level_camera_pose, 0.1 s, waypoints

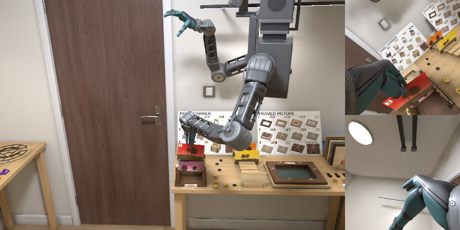R 0 113 1650, -77 34 -54, -47 -88 11, 96, tips 15 -12 123, 21 106 124, 4 106 125, -13 107 122. L 86 755 1558, -5 100 7, -16 6 -98, 1, tips 15 -37 124, 20 -54 126, 4 -54 125, -13 -52 121. Base. Camera 992, -1 35 94, 100 3 0
R500528662423534446453412511096t500500500i500500500m500500500r500500500 L522689640495600507484506402001t500500500i500500500m500500500r500500500 B500500500

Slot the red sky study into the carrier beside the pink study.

R500528662422534447454412511096 L522694640494600507484506402000t500496499i500502499r501501500
